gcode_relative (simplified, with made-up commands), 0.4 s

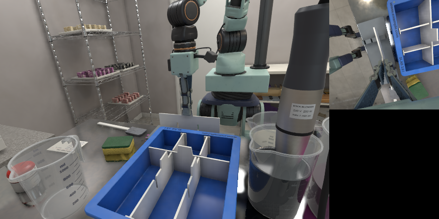R 426 -98 119, -1 -1 -100, 100 1 -1, 3. Base. Camera 931 62 334, -84 -40 -37, -40 91 -9

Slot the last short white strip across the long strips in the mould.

G91 G1 X43.3 Y6.6 Z60.7 A0.0 B0.0 C0.0 S0.0
